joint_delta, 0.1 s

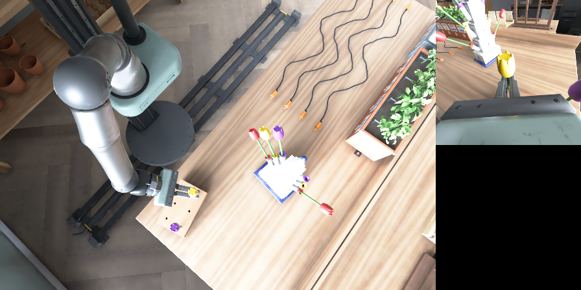R joints 31 39 -12 127 -76 -69 17, 510 -157 136, 79 46 -41, 51 -86 1, 5. Torso joints 540. Base. Camera 632 -172 1038, -18 20 -96, 77 64 -1

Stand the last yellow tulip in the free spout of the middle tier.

R494468499501487512534495 B500500500
